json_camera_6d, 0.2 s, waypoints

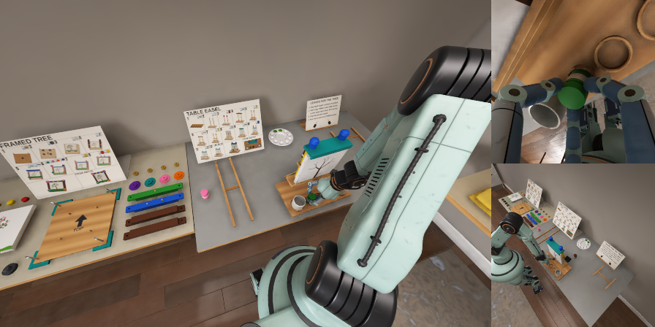R 315 154 769, -28 48 83, 50 81 -30, 31, tips 0 -22 146, 20 12 146, -21 13 146. Base. Head -17 53. Camera 1562, 0 -61 -79
{"arm": {"position": [0.315, 0.154, 0.769], "rotation": [0.820, -0.333, 0.465, 0.501, 0.810, -0.305], "gripper": 0.031, "thumb": [0.000, -0.022, 0.146], "index": [0.020, 0.012, 0.146], "middle": [-0.021, 0.013, 0.146]}, "base": [0.000, 0.000, 0.000], "head": [-0.300, 0.918]}

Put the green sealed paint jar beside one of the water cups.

{"arm": {"position": [0.315, 0.157, 0.773], "rotation": [0.820, -0.334, 0.465, 0.502, 0.810, -0.304], "gripper": 0.017, "thumb": [0.000, -0.016, 0.143], "index": [0.009, 0.007, 0.142], "middle": [-0.010, 0.006, 0.142]}, "base": [0.000, 0.000, 0.000], "head": [-0.299, 0.918]}
